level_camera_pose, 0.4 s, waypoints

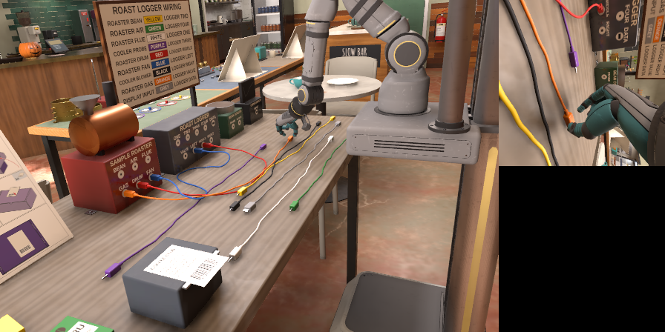R 104 419 1309, 22 82 53, -93 1 38, 14, tips 13 21 104, 13 58 106, 5 36 62. Base. Camera 448, -3 37 93, 100 8 0
R526605577522582553407501538014t500500500i500500500m500500500 B500500500

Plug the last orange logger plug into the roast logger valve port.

R527609579521582553407500537014i500500499m500501499
